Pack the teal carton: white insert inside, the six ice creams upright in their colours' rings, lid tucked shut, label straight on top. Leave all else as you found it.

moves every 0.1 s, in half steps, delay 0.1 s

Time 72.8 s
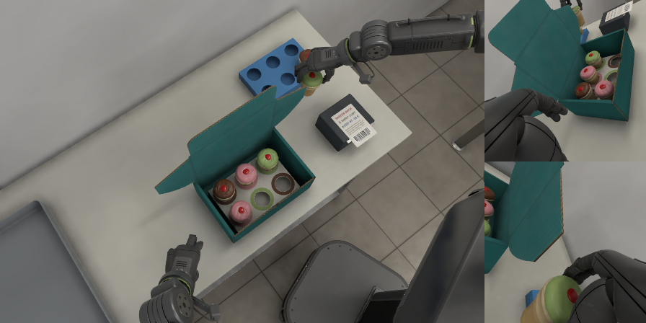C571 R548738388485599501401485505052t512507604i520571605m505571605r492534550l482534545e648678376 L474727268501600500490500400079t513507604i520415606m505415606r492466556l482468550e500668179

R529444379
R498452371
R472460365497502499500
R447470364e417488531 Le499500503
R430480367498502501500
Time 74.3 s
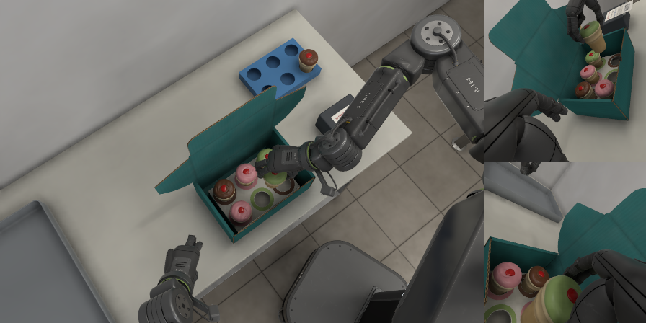C571 R518738321487599501401486509052t512507604i520571605m505571605r492535549l482534545e598683374 L474727268501600500490500400079t513507604i520415606m505415606r492466556l482468550e500668179

R488598486e474558476
R498586497
R503560501
hold
hold
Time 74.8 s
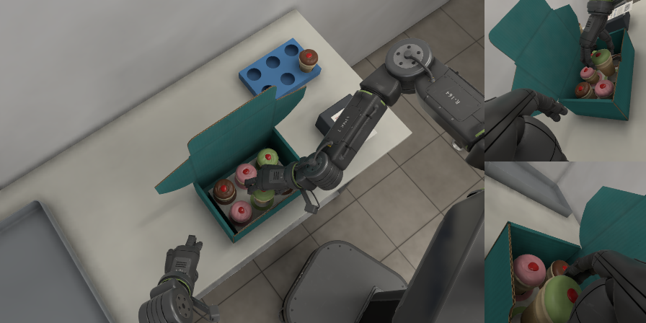C571 R514756317486599501401486510052t512507604i520571605m505571605r492535549l482534545e591694369 L474727268501600500490500400079t513507604i520415606m505415606r492466556l482468550e500668179

hold
hold
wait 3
R505500504
hold
hold
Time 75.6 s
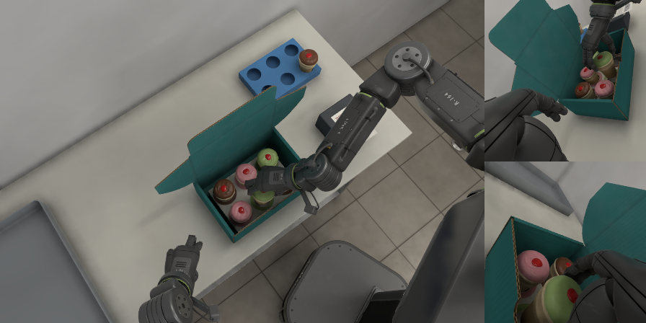C571 R514758317486599501401486510052t512507604i520571605m505571605r492535549l482534545e592695369 L474727268501600500490500400079t513507604i520415606m505415606r492466556l482468550e500668179

hold
R503498501
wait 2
R503516501
R503532501
R503544498
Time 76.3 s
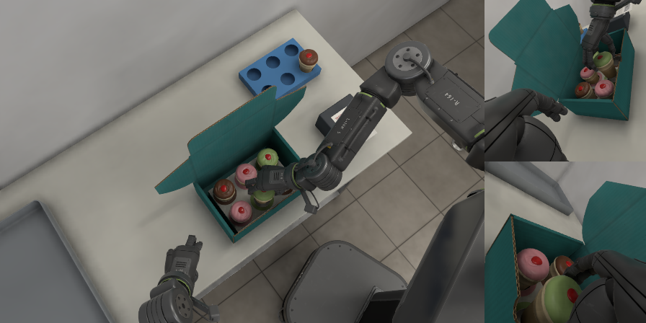C571 R514759317486599501401486510052t512507604i520571605m505571605r492535549l482534545e592695369 L474727268501600500490500400079t513507604i520415606m505415606r492466556l482468550e500668179

R502544499
R504540499
R503534501t501505500i500497500m500498500
R503522501t500502500i500499500m500499500
Rt500499500i500501500m500501500
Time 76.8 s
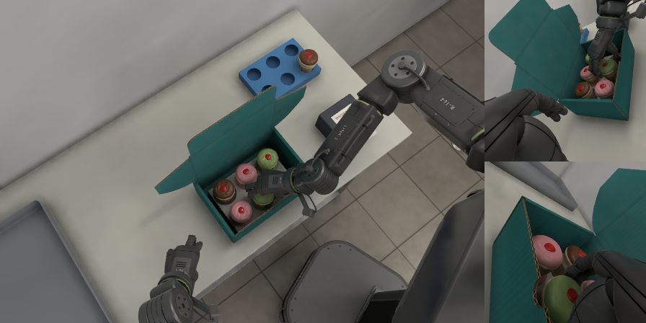C571 R514767317486599501401486510052t513507604i520571605m505572605r492535549l482534545e592701367 L474727268501600500490500400079t513507604i520415606m505415606r492466556l482468550e500668179

Rt500499500i500502500m500501500
Rt500498500i500502500m500502500
Rt500498500i500503500m500503500
Rt500495500i500504500m500505500r500500501l500500501
Rt500496500r500499502l500500502
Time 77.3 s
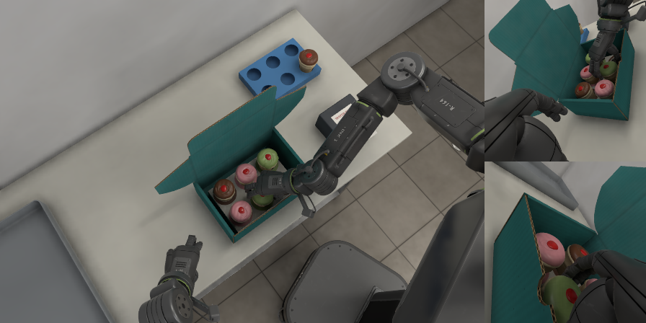C571 R514768317486599501401486510058t513504604i520575605m505575605r492535549l482534545e592702367 L474727268501600500490500400079t513507604i520415606m505415606r492466556l482468550e500668179

Rt500498500m500502500r500498503l500500503
Rr500498503
R503494501
R503472501r500500502l500500501e493478504
R503446501t500498500i500503500m500502500l500500501
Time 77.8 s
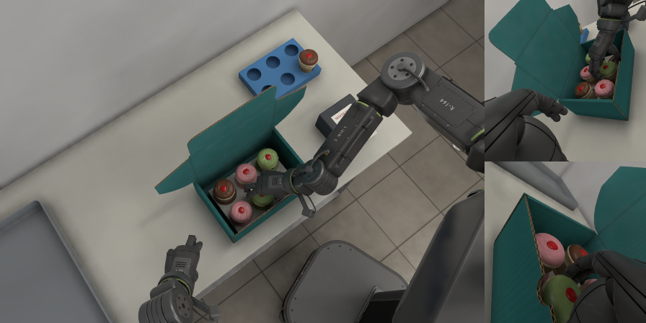C571 R514768317486599501401486510063t512501604i520577605m505578605r492533553l482534548e592702367 L474727268501600500490500400079t513507604i520415606m505415606r492466556l482468550e500668179

R508424504r500501502l501499502
R512412511
R523414528502502499500t500498500m500502500
R537424545501502497500m500501500e547442534
R559438569499504496500e577446540
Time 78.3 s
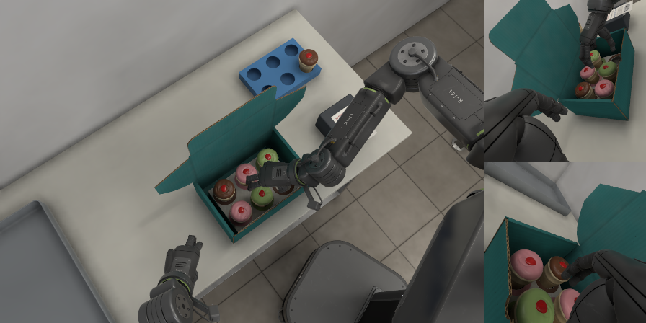C571 R516753320486599501402486511068t512499604i520580605m505580605r492533555l482533550e594693370 L474727268501600500490500400079t513507604i520415606m505415606r492466556l482468550e500668179

R575452587499506496500e604446543
R590466601499508496500e624456537
R596476607499508496500e638464530
R601484611498508494500e645468518
R601488611498508494500
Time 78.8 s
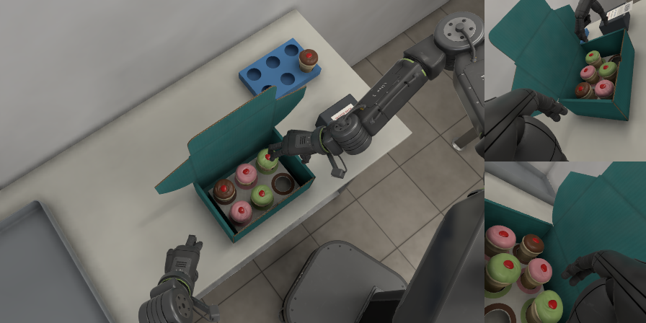C571 R531745338489599501402489515069t512498604i520580605m505580605r492534555l482533550e614684378 L474727268501600500490500400079t513507604i520415606m505415606r492466556l482468550e500668179

R601490611498508494500
R598492610499508496500
R593490613499508496500
R586490618499508496500
R573490627498508494500
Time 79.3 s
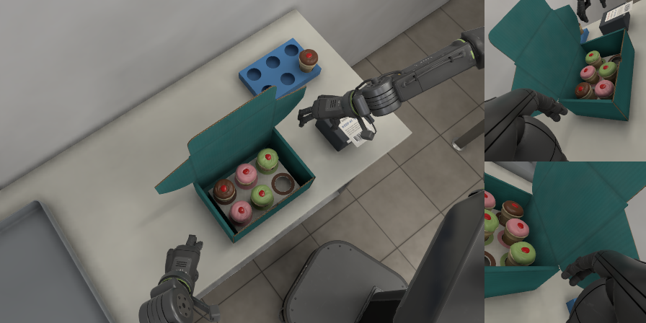C571 R550743360492600501402492520069t512498604i520580605m505580605r492534555l482533550e643679377 L474727268501600500490500400079t513507604i520415606m505415606r492466556l482468550e500667179

R558492632498508494500
R536496640499508496500
R517502643501506494500
R498508644501506494500
R482516642501508494500
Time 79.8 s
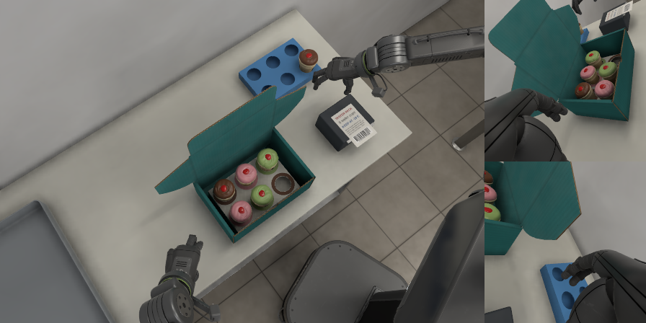C571 R560743387496600500403496525069t512498604i520580605m505580605r492534555l482533550e655678373 L474727268501600500490500400079t513507604i520415606m505415606r492466556l482468550e499667179

R471524640501508494500e420498528
R463534635501508494500e404500526
R462542627502506496500
R464548611
R473554581
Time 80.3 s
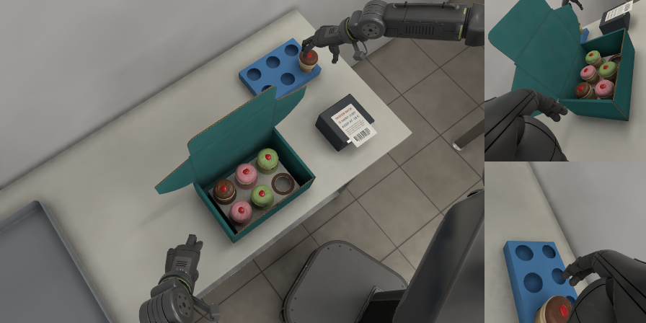C571 R554749415500600499404500530069t512498604i520580605m505580605r492534555l482533550e641678378 L474727268500600500490500400079t513507604i520415606m505415606r492466556l482468550e500668179

R481554551502502499500
R490540524
hold
hold
hold
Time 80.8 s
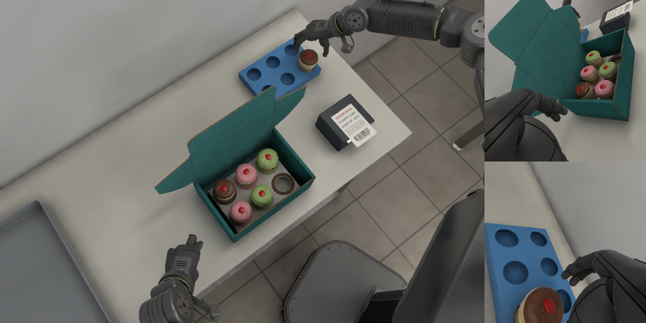C571 R551757424500600499405500530069t512498604i520580605m505580605r492534555l482533550e629684379 L474727268500600500490500400079t513507604i520415606m505415606r492466556l482468550e500668179

hold
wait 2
R501500494
hold
R501498494
hold
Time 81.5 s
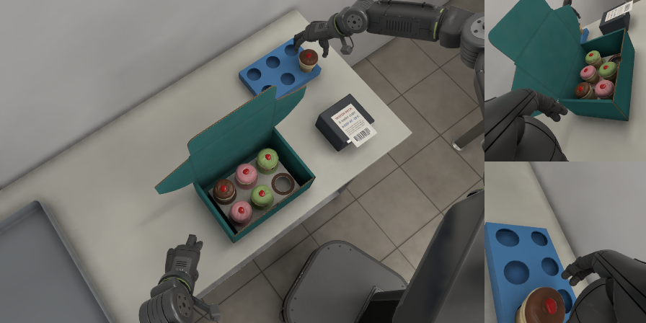C571 R550757423500600499405500531069t512498604i520580605m505580605r492534555l482533550e629684379 L474727268501600500490500400079t513507604i520415606m505415606r492466556l482468550e500668179

R501498497
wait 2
R501512497
R501524497
R501536497
R501538497
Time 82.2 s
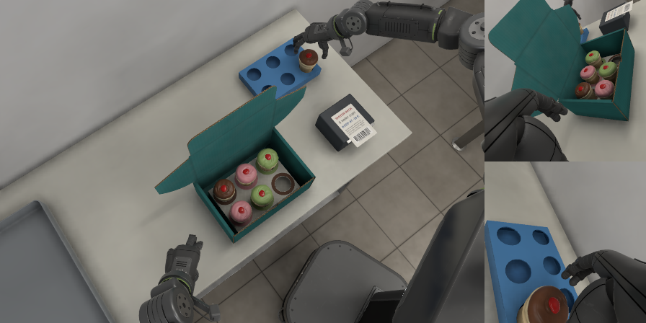C571 R550760423500600499405500531069t512498604i520580605m505580605r492534555l482533550e628685379 L474727268501600500490500400079t513507604i520415606m505415606r492466556l482468550e500668179

R502540496
R503536498
R503526498
hold
hold
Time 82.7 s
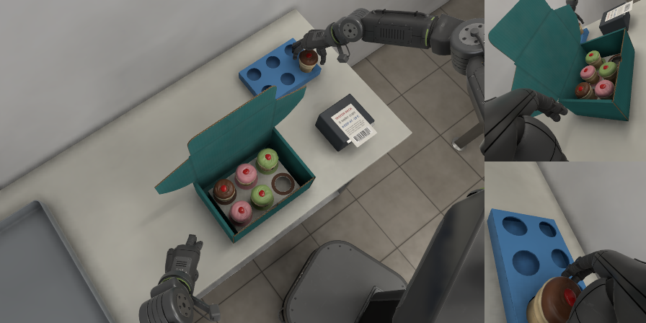C571 R550767423500600499405501531069t512498604i520580605m505580605r492534555l482533550e626689378 L474727268501600500490500400079t513507604i520415606m505415606r492466556l482468550e500668179

Rt500504500i499497500m500498500
Rt500510500i499492500m500492500
Rt500512500i500488500m500488500
Rt500504500i500499500m500499500
Rt500506500i500498500m500498499r500500498l500500498
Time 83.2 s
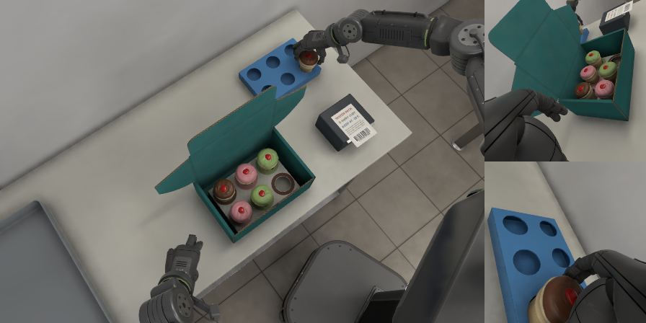C571 R550767423500600499405500531052t512507604i520571605m505572606r492534555l482533550e626690378 L474727268501600500490500400079t513507604i520415606m505415606r492466556l482468550e500668179

hold
R501494497t500506500i500496500m500497500r500500497l500500498
R501472497t501506500i500496500m500497500l500500498
R501444497r500500498e514468503
R503420493r500500498l500500498e522454504
R507408486t500506500r500501498l500501498e529448504
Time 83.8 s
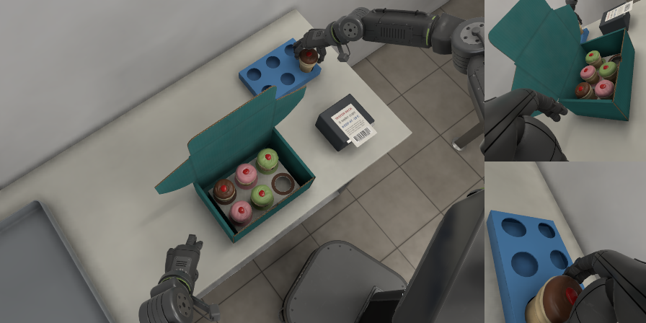C571 R550764423500600499405500531051t513508604i520572605m505572605r492533552l482533547e627688378 L474727268501600500490500400079t513507604i520415606m505415606r492466556l482468550e500668179

R514406464
R520408441500498500500
R526414413
R531422392
R532432375500498500500
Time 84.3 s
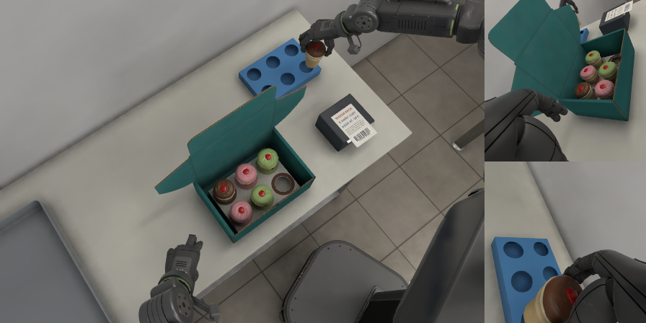C571 R553747416500600500405500530051t513508605i520572605m505572605r492534550l482534545e638678378 L474727268501600500490500400079t513507604i520415606m505415606r492466556l482468550e500667179

R528440366
R520448361498496501500
R513454358
R502460356
R492466356497496499500
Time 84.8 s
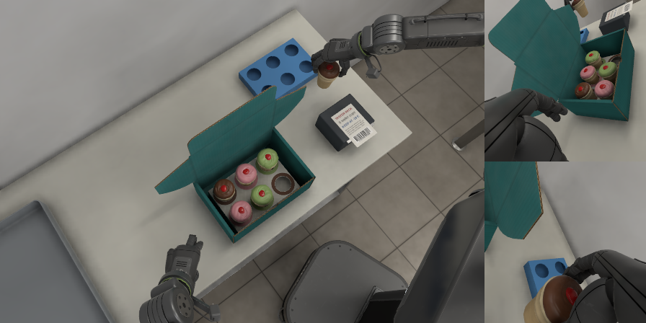C571 R557735391500600500404500529051t513508605i520572605m505572605r492534550l482534545e653676374 L474727268501600500490500400079t513507604i520415606m505415606r492466556l482468550e499667179

R481472356
R469480357499496498500
R457488360e422484524
R446496363500496500500e391482525
R436506369e371482524
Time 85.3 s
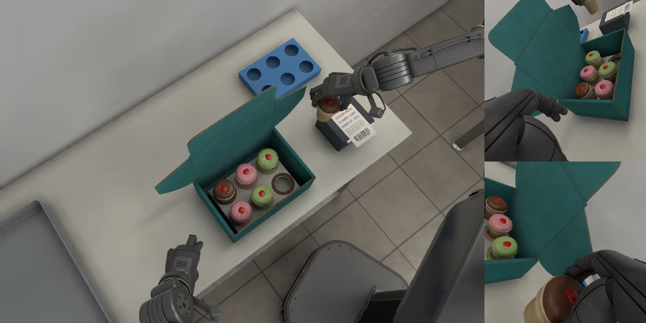C571 R553730363500600500404500527051t513508605i520572605m505572605r492534550l482534545e648675376 L474727268501600500490500400079t513507604i520415606m505415606r492466556l482468550e499667179

R428518375498496501500e354488516
R422532384e342500505
R420546392e341514493
R425562406498498501500e355530485
R436576423e376544477 Le498504504
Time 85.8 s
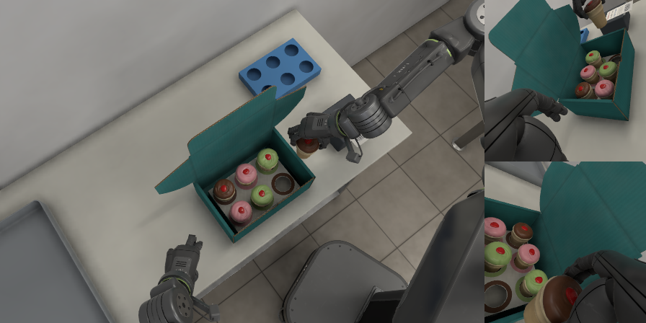C571 R538734339501600500403501525051t513508605i520572605m505572605r492534550l482534545e619673379 L474727268500600500490500400079t513507604i520415606m505415606r492466556l482468550e500668179

R454586446e412550480
R474592469
R490590485501498502500
R499580496
R503554501
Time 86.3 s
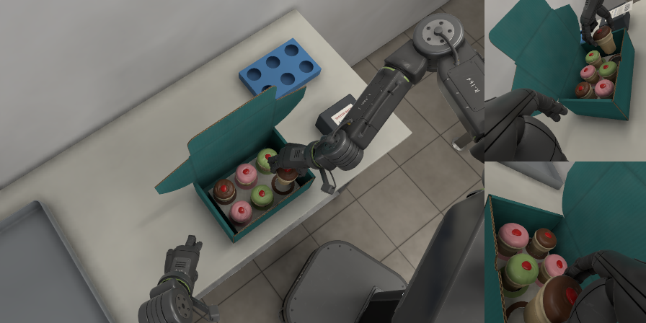C571 R529751328501600500403501524051t513508605i520572605m505572605r492534550l482534545e601682375 L474727268501600500490500400079t513507604i520415606m505415606r492466556l482468550e500668179

hold
R503510501
hold
hold
hold
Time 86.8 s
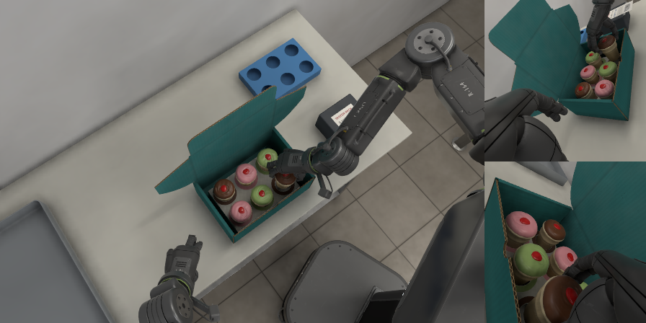C571 R529758328500600500403500524051t513508605i520572605m505572605r492534550l482534545e601687374 L474727268501600500490500400079t513507604i520415606m505415606r492466556l482468550e500668179

hold
hold
R502498503
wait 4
R504516499 L502496506499486488500t500504499i500496499m500496500
R504532499 L502492511498472475500
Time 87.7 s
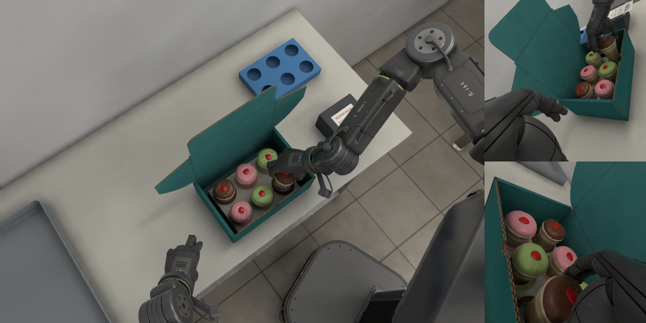C571 R529758328500600500403500524051t513508605i520572605m505572605r492534550l482534545e601687374 L474727268501600500490500400079t513507604i520415606m505415606r492466556l482468550e500668179

R504544499 L500490514497458463500
R503544501e494520494 L497490514495452457500
R503540501 L499490513495450453500
R504534499t500504500r500501499 L498492511495448453500
R504524499t500502500i500499500m500499500r500501500 L499492510495448453500
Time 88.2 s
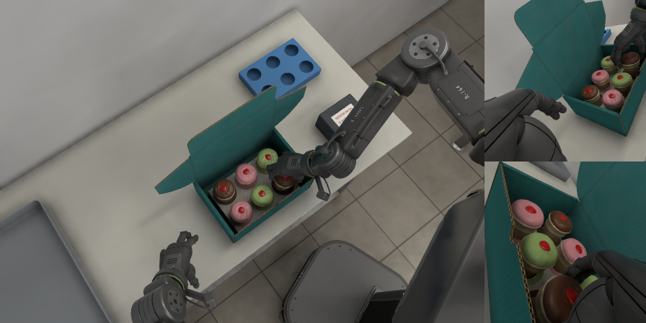C571 R529765328500600500403500524051t513508605i520572605m505572605r492534550l482534545e600691373 L474726270523597501515497401080t513510603i520411604m505411606r492466556l482468550e498667182

R504508499t500499500i500501500m500501500r500499500 L499492510492448452500e494492516
R503478501t500499500i500502500m500502500r500499500 L501492512492448452500e492494520
R503448501498502501500i500501500m500501500 L501492512492450452500e494494516
R501430502494508499500t500499500i500501500m500501500 L501494512492450452500e496494512
R501428502489514498500t500496500i500504500m500504500 L501494509492450452500
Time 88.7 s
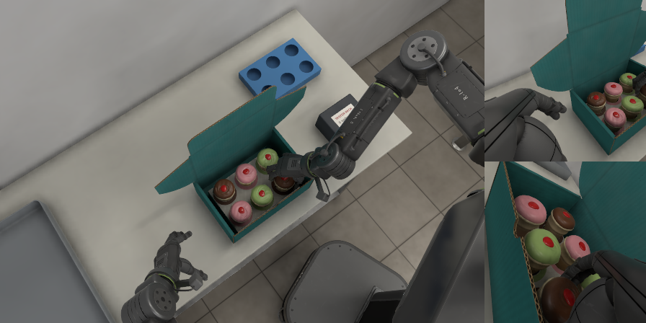C571 R529765328500600500403500524055t512506605i520574605m505574605r492534550l482534545e600691373 L475724273552585510546482413080t513510603i520411604m505411606r492466556l482468550e497666184

R501440504479528495500t500488500i500509500m500509500r500500502l500499502 L501494509492450452500e496506508
R500452507470542491500t500484499i500510500m500514500l500499503 L501494509491448451500e496512505
R501462509463552489500i499508500l500499503 L501494509491450451500e496512505
R501466512461556488500i500506499m500507500r500500502l500500503 L503494508489450452500e496512505
R502468513461556488500i500504499 L503494508489450452500e498512501
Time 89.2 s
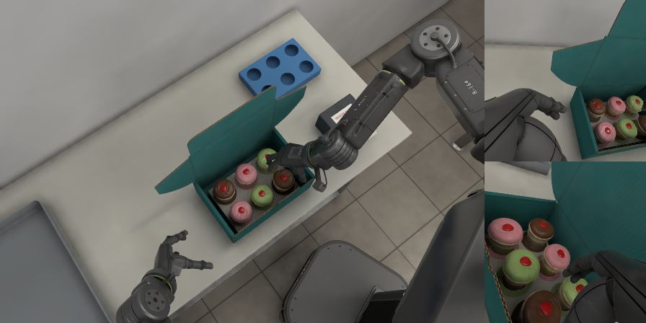C571 R529754329502599485410509542080t512491604i520585605m505587605r492534552l482533548e603685375 L475722276571564527563458434080t513510603i520411604m505411606r492466556l482468550e497667185

R500470514459556489500r500500502 L504494507488450450500
R500470514459556489500r500500502 L506494508488450450500
R501472516459556489500 L506494508488452450500
R501472516458556487500e518492505 L505494511489458455500e498508504
R502472518458554487500r500500501 L505492511490464463500e496510505
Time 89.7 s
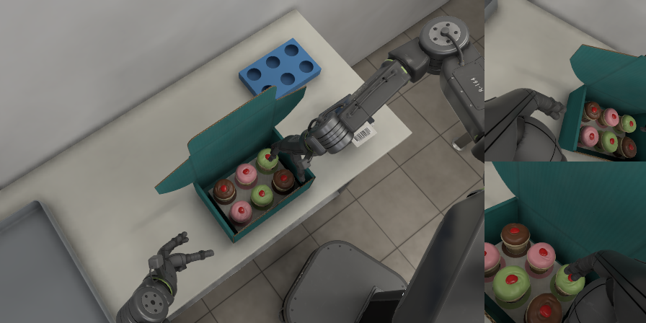C571 R528748331499591458433531568080t512489603i520589604m505590606r492534555l482533550e606685376 L475721278577542549562432461080t513510603i520411604m505411606r492466556l482468550e497669185

R501472516458554487500 L504494509493476476500e498506504
R503472515456554489500
R503472515456554489500
R504472517456552489500
R504470517461546488500
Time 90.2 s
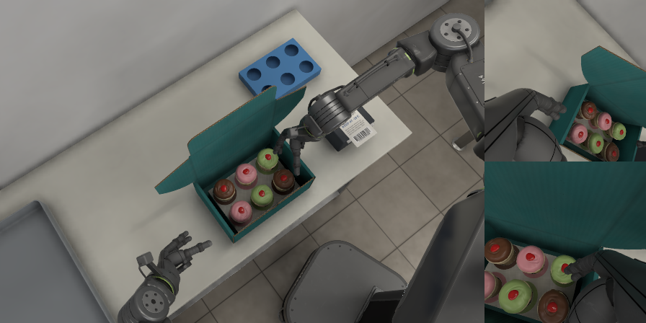C571 R528742333485575435465557574080t512489603i520589604m505590606r492534555l482533550e611684377 L476720280574531560555421474080t513510603i520411604m505411606r492466556l482468550e497669185

R503470515466538489500 L503498498500500500500
R502476511478524493500
R502486503488514496500
R503494501
hold
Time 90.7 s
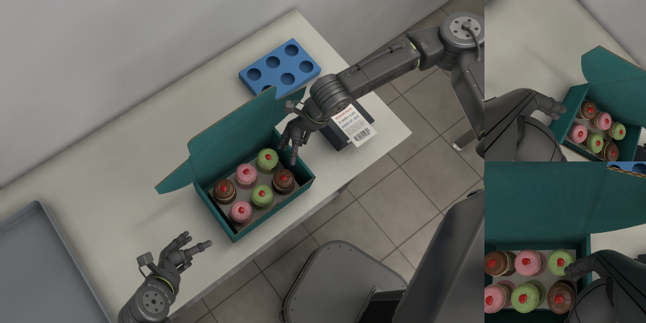C571 R528736336473562426486573566080t512489603i520589604m505590606r492534555l482533550e615684378 L476720280574531560555420474080t513510603i520411604m505411606r492466556l482468550e497669185

L503498501
hold
hold
hold
L504498502
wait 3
